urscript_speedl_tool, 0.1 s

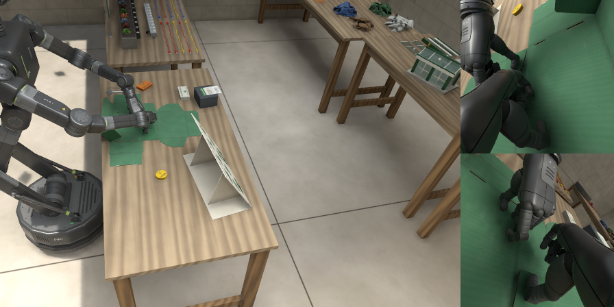R -329 1308 1517, 9 97 24, 0 -24 97, 30, tips 16 15 107, 16 78 107, 6 44 75, -10 40 66, -21 39 60. L -412 1325 1569, 1 100 0, -57 1 82, 29, tips 16 -16 107, 16 -78 108, 6 -44 74, -10 -40 66, -21 -39 60. Base. Camera 1324, 6 70 72, 100 -9 0

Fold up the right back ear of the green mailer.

speedl(in_tool([-0.042, -0.071, -0.143, 0.00, 0.00, 0.00]), a=5) # right
rq_move(174) # right
set_thumb([0.000, 0.000, 0.000]) # right
set_index([0.000, 0.000, 0.000]) # right
set_middle([0.000, 0.000, 0.000]) # right
set_ring([0.000, 0.000, 0.000]) # right
set_little([0.000, 0.000, 0.000]) # right
speedl(in_tool([0.000, 0.000, 0.000, 0.00, 0.02, 0.00]), a=5) # left
rq_move(174) # left
set_thumb([0.000, 0.000, 0.000]) # left
set_index([0.000, 0.000, 0.000]) # left
set_middle([0.000, 0.000, 0.000]) # left
set_ring([0.000, 0.000, 0.000]) # left
set_little([0.000, 0.000, 0.000]) # left
set_base([0.000, 0.000, 0.00])
